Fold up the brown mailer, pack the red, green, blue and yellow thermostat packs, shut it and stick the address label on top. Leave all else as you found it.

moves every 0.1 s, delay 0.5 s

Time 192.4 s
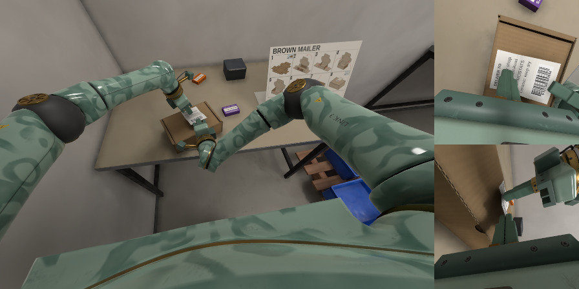C559 R480617350471527592485404523000e551559318 L470623365526595517555500416000e423553294

R500497499
R500497500500500500506
R502497498500500500508
R507497489
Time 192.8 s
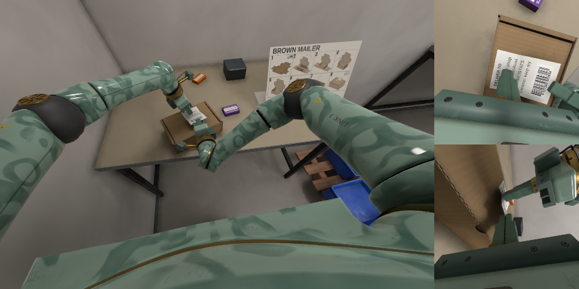C559 R480617350471527592485404523000e551559318 L470623365526595517555500416000e423553294

R514496481500500500507 L500502498
R523492484e521499502 L502498496
R529487493499500499508e526489504 L505493491
R534482502e532479505 L510492484
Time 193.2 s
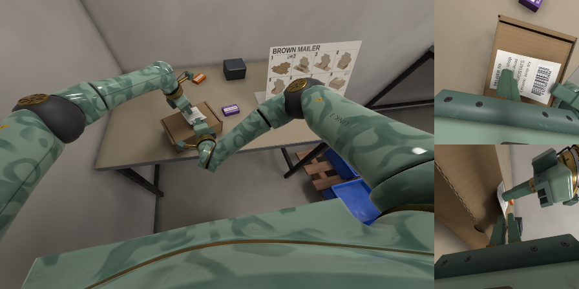C559 R481616349471527592485404523014e551558318 L470623365526595517555500416000e423553294

R535480507498500499500e537478503 L513495479
R523487506499500499500 L510501485
R509495503 L504506493500500500500
L501508497
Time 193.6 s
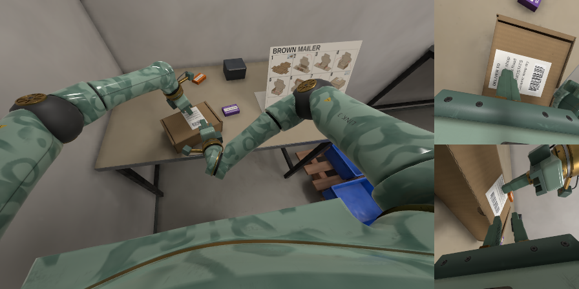C559 R488614343471527592485404524030e557559318 L470622364526595517555500416000e422552294

L500507498
L501504499
L501503499
L503498496
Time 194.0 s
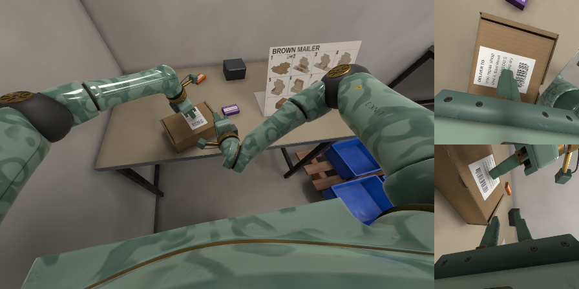C559 R499608346471530591483405526029e570552320 L474622358526595517555500416000e418551293

L506492491e496491501
L510491484e493488500
L513495478
L510502484
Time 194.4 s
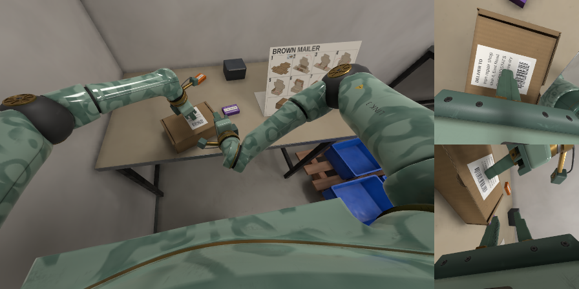C559 R499608346471529591483405525029e570552320 L474623358526595517555500417000e418552293

L504506493
L502508497
L501507498
hold
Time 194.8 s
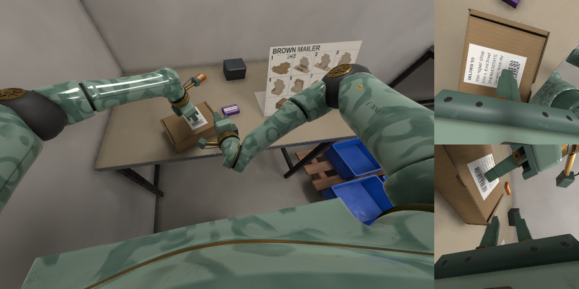C559 R499608346471529591483405526029e570552320 L478621351526595517555500416000e416548293

hold
hold
hold
R520494501500500500505e526500496 L500504499
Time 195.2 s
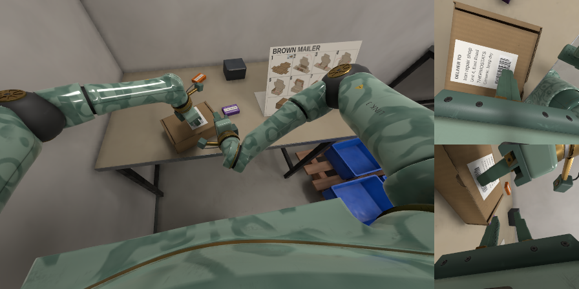C559 R499608346471530591483405526029e570552320 L480624350526595517555500416000e416550292

R539488502500500500511e550497490
R549485503e561496483
R548485503500500500504e559494478 L500502499
R547486503e558493473 L500488500
R547485503501500500506e557492467 L498472499500500500517
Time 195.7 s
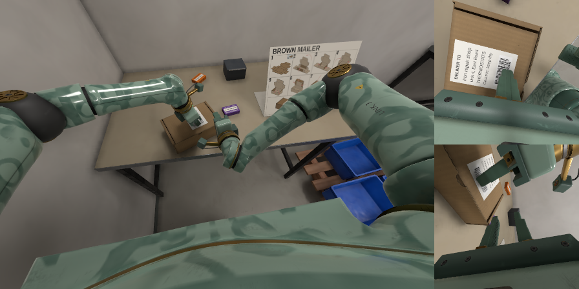C559 R502607346471530591483405526031e574552320 L480624350527595517555500416000e417550292

R548484502e554489462 L490467492
R544485501e547488461 L481472483500500500533
R527491501 L476476479
L475476480500500500517
